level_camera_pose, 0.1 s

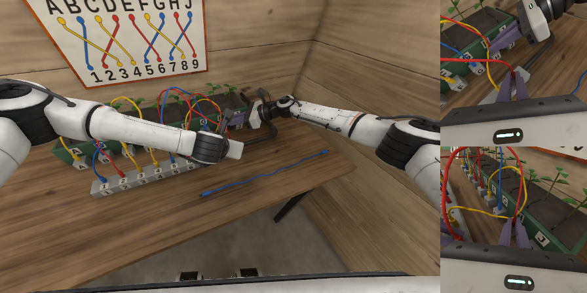R 18 412 516, -82 49 29, 33 0 94, 11. L 34 412 382, 23 70 68, 95 0 -33, 12. Base. Camera 468, 0 74 67, 100 0 0
R505603379418549529533500594011 L508603345523570568595500467012 B500500500

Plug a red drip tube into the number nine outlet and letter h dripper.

R505604379418550529533500594023 L508604345523571567595500467024
